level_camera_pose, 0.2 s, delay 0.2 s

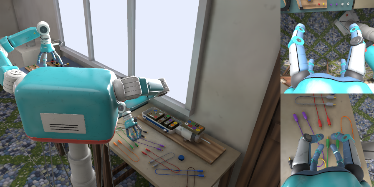R -8 988 1140, 41 71 -57, -87 49 -2, 29, tips 0 -21 123, 22 0 123, 0 22 123, -22 0 123. L -557 577 1367, 0 100 1, 100 0 -5, 126, tips 0 73 123, 73 0 123, 0 -73 123, -73 0 123. Base. Camera 1046, 1 50 87, 100 -2 0
R498747535541571443413549498029t500500500i500500500m500500500r500500500 L361644592500600501600500495126t500500500i500500500m500500500r500500500 B500500500

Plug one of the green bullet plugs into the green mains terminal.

R498750535542571443413549498030t500499501
